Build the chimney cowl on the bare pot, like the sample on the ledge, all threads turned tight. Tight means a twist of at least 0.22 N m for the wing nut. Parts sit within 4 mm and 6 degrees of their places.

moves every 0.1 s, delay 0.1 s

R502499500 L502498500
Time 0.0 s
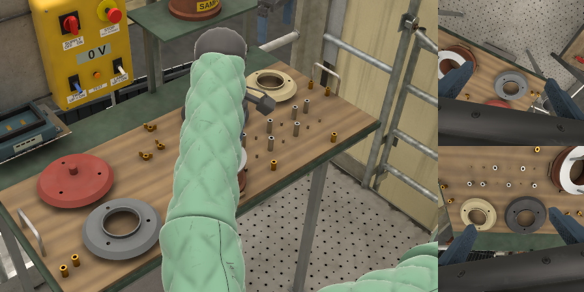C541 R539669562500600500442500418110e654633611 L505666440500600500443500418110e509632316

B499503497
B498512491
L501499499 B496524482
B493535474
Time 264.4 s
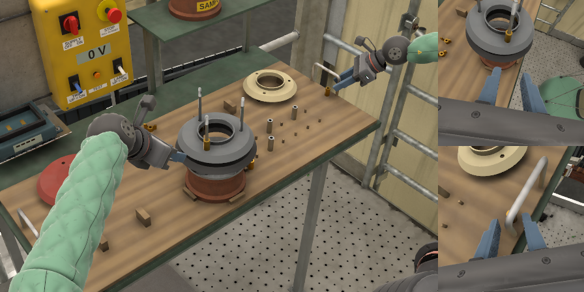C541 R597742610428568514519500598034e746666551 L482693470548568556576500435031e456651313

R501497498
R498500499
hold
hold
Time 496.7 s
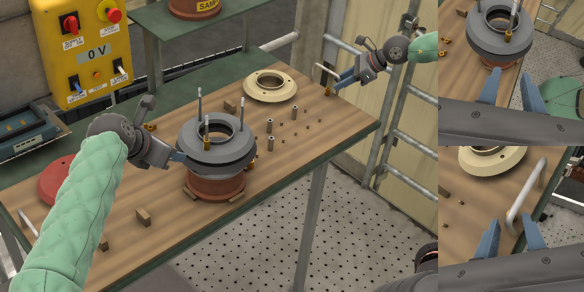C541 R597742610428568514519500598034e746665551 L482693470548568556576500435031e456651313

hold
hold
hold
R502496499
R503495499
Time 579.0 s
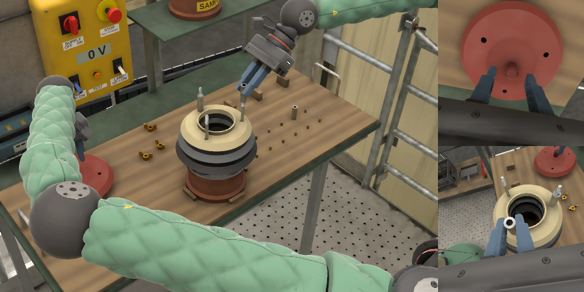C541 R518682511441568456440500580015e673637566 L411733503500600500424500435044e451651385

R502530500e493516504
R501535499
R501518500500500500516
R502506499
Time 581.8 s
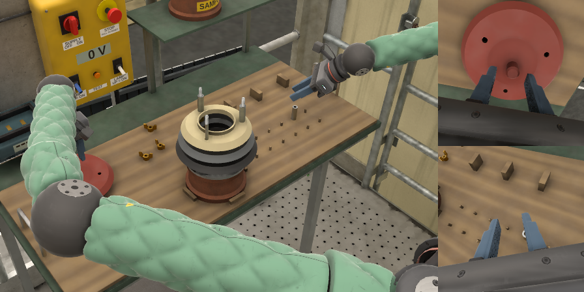C541 R559729576429567520527500596034e720654562 L411733504500600500424500435044e451651385

R505527507500510501500e490521505
R501514502
R501504500501502500500
hold
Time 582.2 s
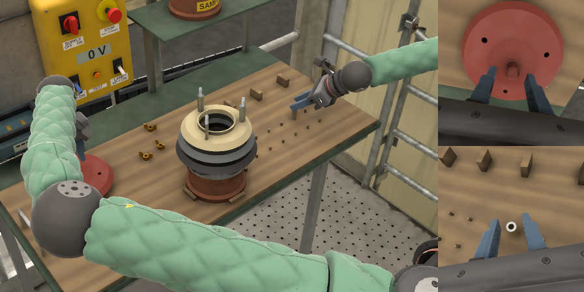C541 R561740580431567529539501592034e719663563 L411733504500600500424500435044e451651385

hold
hold
hold
R499499499
R499499498
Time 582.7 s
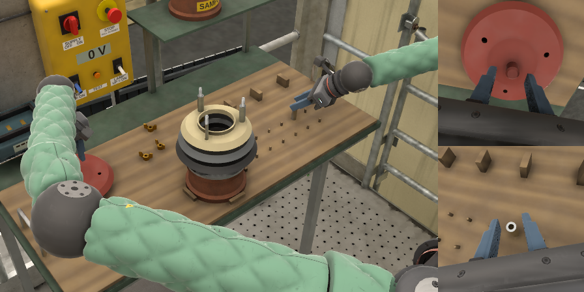C541 R561740580432567530540500592034e719663563 L411733504500600500424500435044e451651385

R499498498
hold
hold
hold
R500506499500499500500
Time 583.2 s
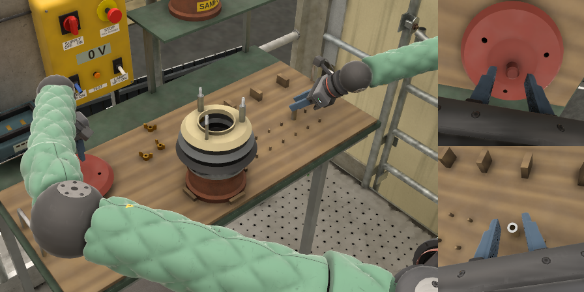C541 R561740580432567530540500592034e719663563 L411733504500600500424500435044e451651385

R500513499
R500515499
R500510499
R500505499
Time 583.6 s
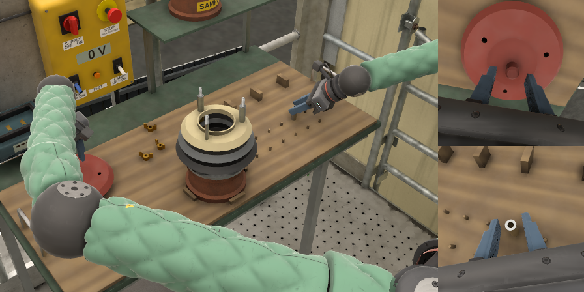C541 R560744580431567529539500592034e718666564 L411733504500600500424500435044e451651385

R500500499500500500500
hold
R500498498500500500466
hold
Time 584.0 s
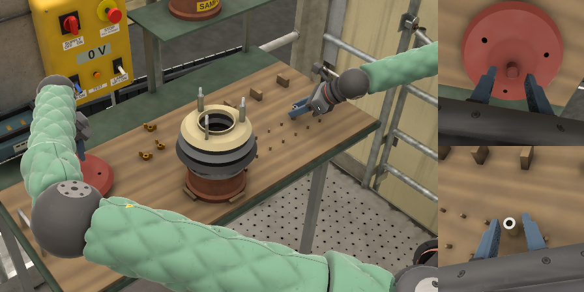C541 R560746580432567529539500592034e718666564 L411733504500600500424500435044e451651385

hold
hold
hold
hold
R501486499e495491501
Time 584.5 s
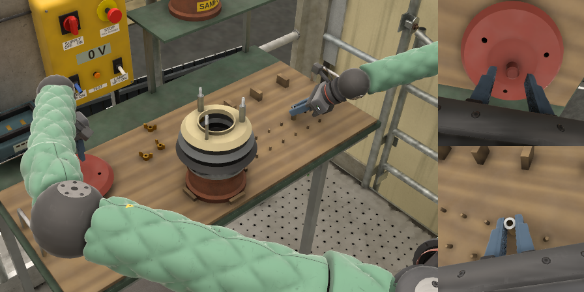C541 R560746580431567529539500592014e718667564 L411733504500600500424500435044e451651385

R500472499500501500500e495483501
R496460493500505499500e490483502
R490455487500509499500e484484504
R483457479500511499500e475486507
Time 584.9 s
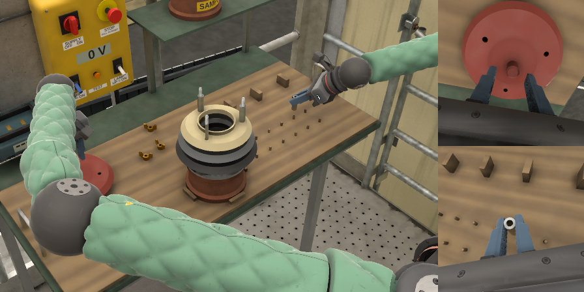C541 R559734578433567532543500590014e718661564 L411733504500600500424500435044e451650385

R477457473500512499500e464484509
R474460469500513499500e454480509
R473464467500513500500e449481508
R471465466500513500500e444480507
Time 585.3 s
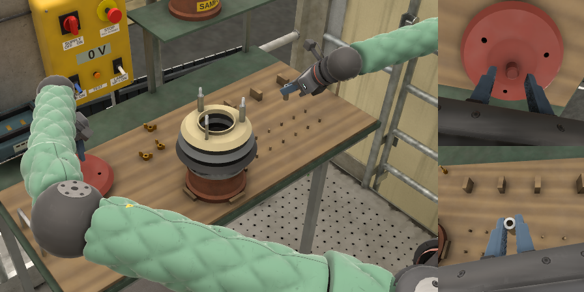C541 R551719569440568542557500582014e706654566 L411734504500600500424500435044e451651385

R471468465500513500500e440479505
R471470464500512500500e438480502
R470470462500513500500e434480499
R470473463500513499500e433481496
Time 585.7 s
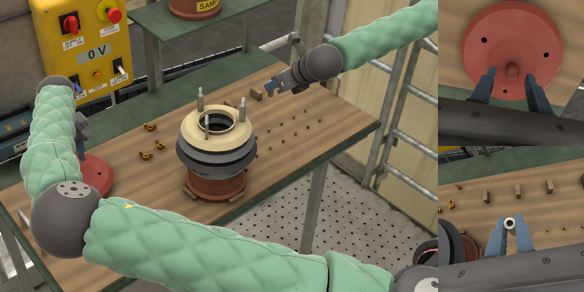C541 R538705554449568552571500570014e683644568 L411733504500600500424500435044e451651385

R471474463500513500500e433480491
R471474462500513500500e434480488
R471474460500513500500e432482484
R471476460500513500500e434484481
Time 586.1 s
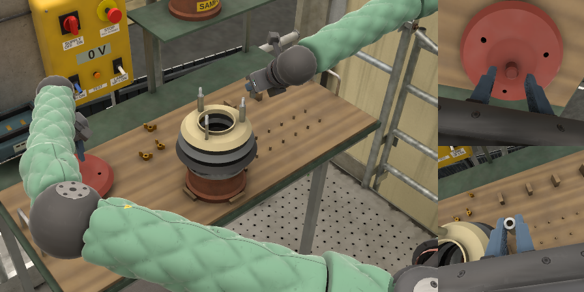C541 R523693536462568562585500553014e656633564 L411734503500600500424500435044e451651385

R471477459500514501500e434486477
R473478460501514501500e437488474
R473479459501513500500e438490471
R474480457501513500500e440479463
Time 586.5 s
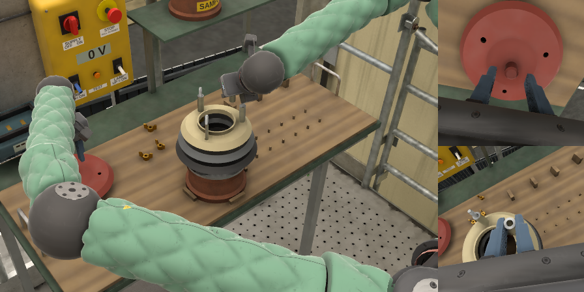C541 R511684518475568569594500534014e629625554 L411734503500600500424500435044e451651385

R475480456501513501500e445460451
R478482459501512501500e454452445
R483488466500510500500e464461450
R490495479500506500500e475481468
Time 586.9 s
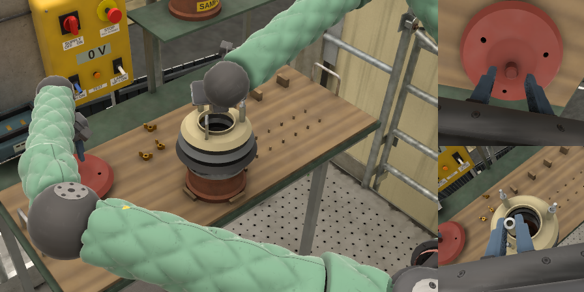C541 R500677500488567574599500516014e607608534 L411734503500600500424500435044e451651385

R497502492
R501503499499501501500
hold
R501498499500500500500
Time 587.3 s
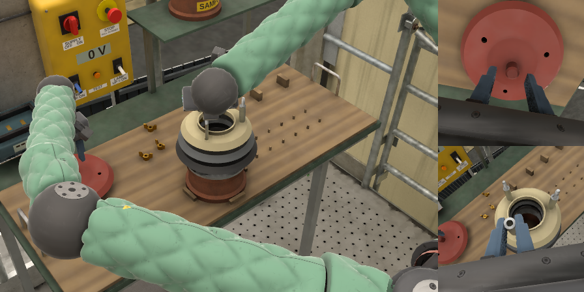C541 R498677497491567574599500512014e602603526 L411734504500600500424500436044e451651386

R501498498
hold
R502499500
R502500501
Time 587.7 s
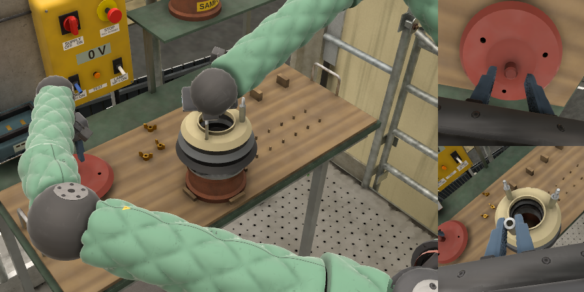C541 R497677496491567574599500512014e602602525 L411733503500600500424500435044e451651385

R502502500501500500500
R502504500
R501505499
R501504499
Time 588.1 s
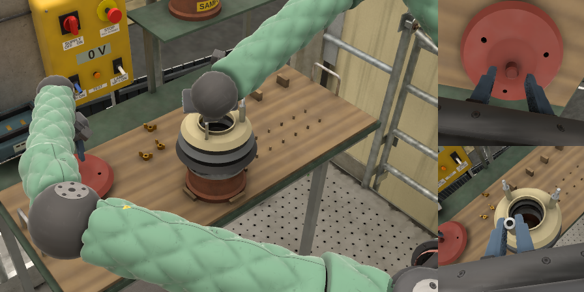C541 R498678496491566575599500512014e601603525 L411734504500600500424500435044e451651385

hold
hold
hold
R502508499 L501505499
R502519499 L501512498
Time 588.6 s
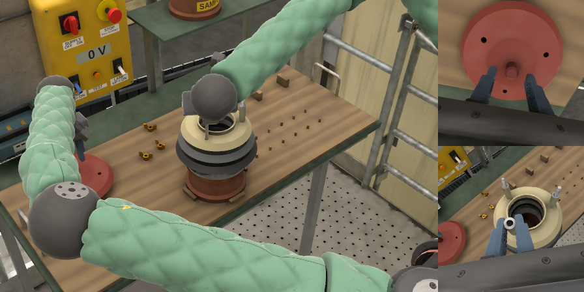C541 R498680496491566575599500512014e601604525 L411734503500600500424500435044e451651385

R501528500 L501514499
R501530499 L501510500500501500460
R502525499 L502504500500501500460
R502516499499500500517 L502499499501500500460
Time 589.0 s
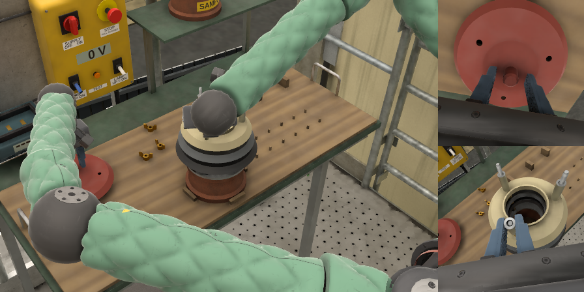C541 R498691497491566575599500512014e597609527 L411739503500600500423500436044e451654386

R502507499 L502497499501500500475
hold
hold
hold
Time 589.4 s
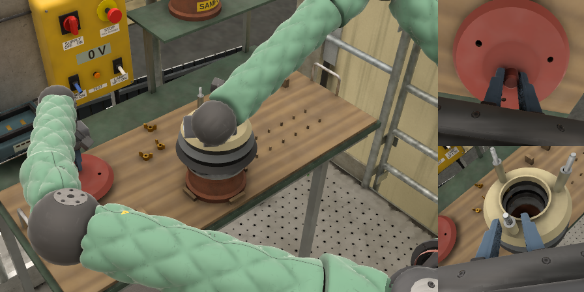C541 R498696496491567574599500512031e596612527 L411740503500600500423500436021e451654385

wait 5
R503498500 L502496500
hold
hold
hold
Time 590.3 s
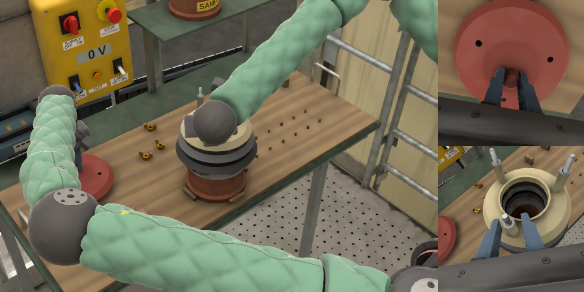C541 R498696497491567574599500512031e596612528 L411740503500600500423501436021e451654385

R503496489e492501494 L502484500
R505493479 L503470500
R508490476500499500500 L510457500e503486506
R512489483500498500500 L519451499e504481502
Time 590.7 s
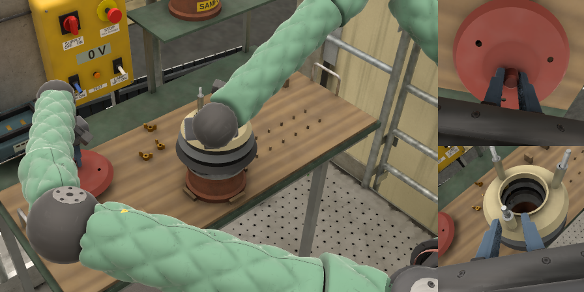C541 R499694492491567574599500512031e595610525 L411734503500600501423501436021e451651384

R521485497499496500500 L527449500e504480501
R530480511498495500500 L532451500
R532478526497494500500 L535455501
R530480536498493500500 L537457501
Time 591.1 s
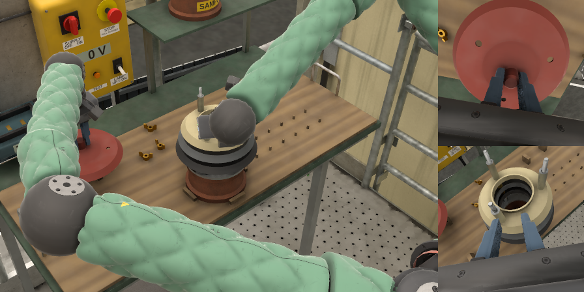C541 R505690489488567573599500516031e603606528 L419717503500600501423501436021e452641381

R526483542498493499500e547500528 L538460501e505484503
R523485545499493499500e549502527 L540460501e506482504
R520487546499493500500e547506526 L541461501e506484505
R518489547499493500500e545511525 L541463501e506486507
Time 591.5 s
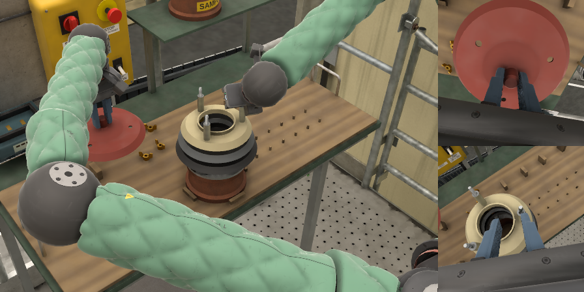C541 R518681508480570569596500528031e625603541 L437698504500600501423500436021e454632378

R516490550499493500500e546513524 L544463502e506485508
R516492550499493500500e544515521 L545466503e507486510
R515493550499493500500e542516519 L546468503e507486512
R515494549499493500500e539517517 L547469503e508486513
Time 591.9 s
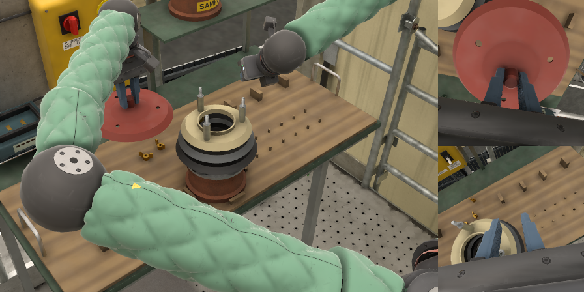C541 R524678529473571565593500538031e647607550 L455684505500600501423500436021e457624377

R515494549500493500500e537518515 L548472504e508487515
R514495549500493500500e536519513 L550476504e509488517
R515496551500493500500e536520512 L552480505e509488519
R516496549500493500500e533520511 L552484505e509489520
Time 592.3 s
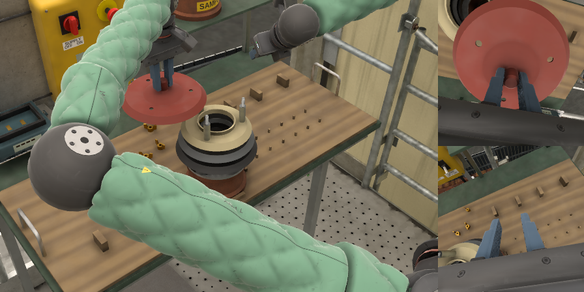C541 R530676550467572561588500547031e666612557 L475673506500600501423501436021e460617380

R516495550501493501500e533519509 L553491506e509491522
R517495549501493501500e531519507 L552499505e509494524
R517494545501494501500e527518506 L539507503500501499500e505500520
R516494539501494500500e523516505 L524514502e502505517
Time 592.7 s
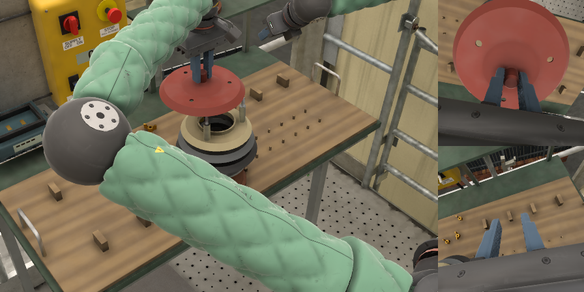C541 R537675572461571558583500556031e682619560 L497670509500600500423500436021e464611386

R511494529501496500500e515511503 L510519500
R506495515500497500500 L502517499
R502496505 L499509498
R501497500
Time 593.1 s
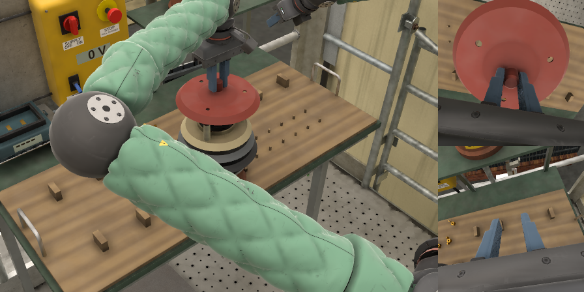C541 R542673585457571555579500562031e692623561 L504677510501600500423501437021e464613389

L501497498
hold
hold
hold
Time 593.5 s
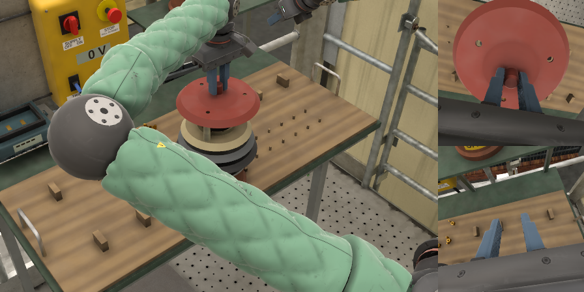C541 R542673586456571555578500562031e692623561 L504678510501600501422501437021e464613389

R499499498 L498498498
R498499497 L498499497
R498498497
L499498498
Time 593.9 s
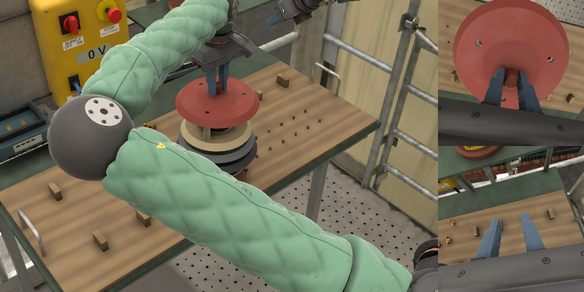C541 R542673586456571555578500562031e692623561 L504679510501600500423501437021e464614389

hold
hold
hold
L501499499500499501500
L501501499
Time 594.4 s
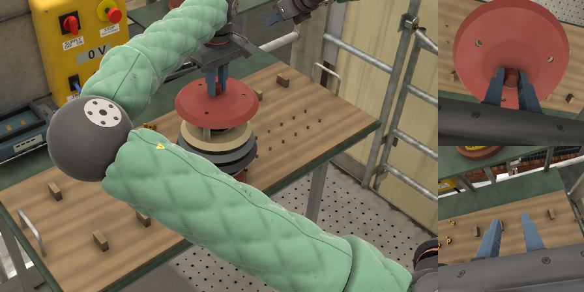C541 R541673585456571555578500562031e692623561 L503679510501600500423501437021e464614389

L500502499
L500503499
L500503499
L500502498
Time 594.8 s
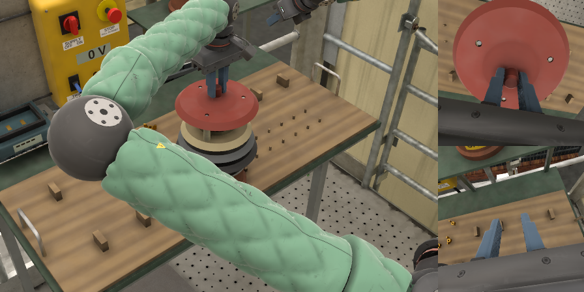C541 R541673585456571555578500562031e692623561 L503681510500600500423500436021e464614389

hold
hold
hold
L500502499
L500507499
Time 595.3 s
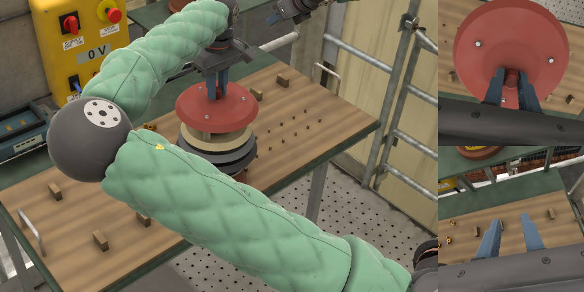C541 R541673585456571555578500562031e692623561 L503682510500600500423500436021e463615389

L500508499
L500507499500500500519
hold
L501499498
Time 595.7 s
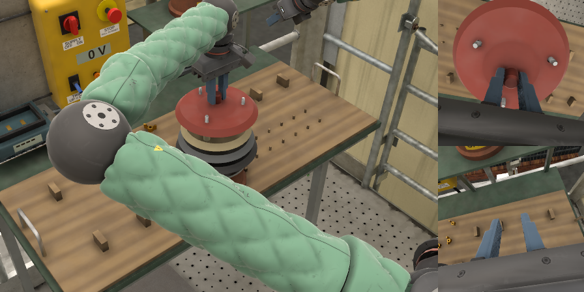C541 R541673585456571555578500562031e692623561 L503686510500600500423500436021e463617390

hold
hold
hold
L500489499e502497504
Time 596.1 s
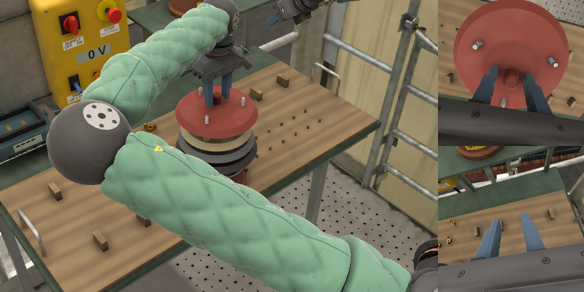C541 R541673585456571555578500562031e692623561 L504686510500600500423500436040e463617390

L499480499e504494504
L496480501500499500500e503496505
L491487505500497500500
L477493513500493500500
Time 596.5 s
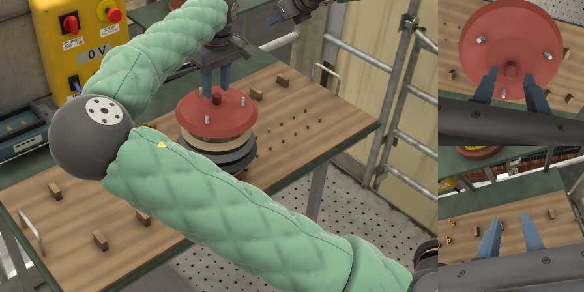C541 R541673585456571555578500562031e692623561 L502680511500600500424500435040e464614390

L464500520500489500494e501509517
L457507523500488500500e501511519
L456513522501488500500e500514521
L457520519501487500500e498518520
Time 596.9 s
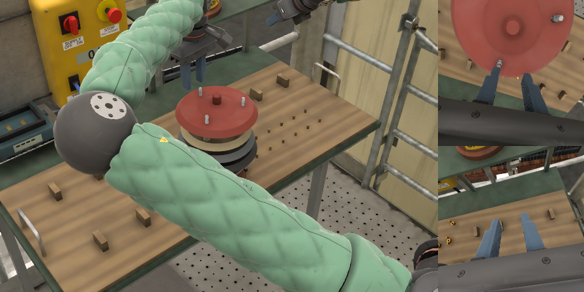C541 R541673586457571555578500562031e691623561 L489680518500600500433500426034e464616394

L459526516500487501500e498521521
L463532513500487501500e498523521
L466536511501487500500e497525520
L470541509501488500500e497525519
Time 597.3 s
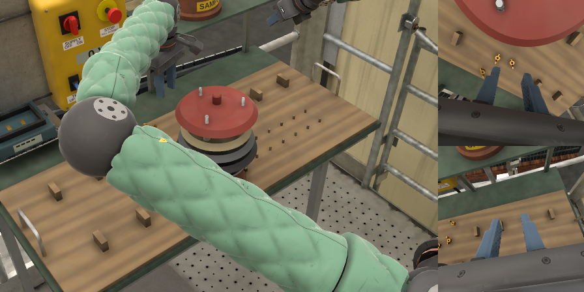C541 R541673585456571555578500562031e692623561 L472692526500600500449500414034e463622400

R500498498 L474543506500488501500
L478547504500488501500
L482549503501488500500e497529517
L485549501501488500500
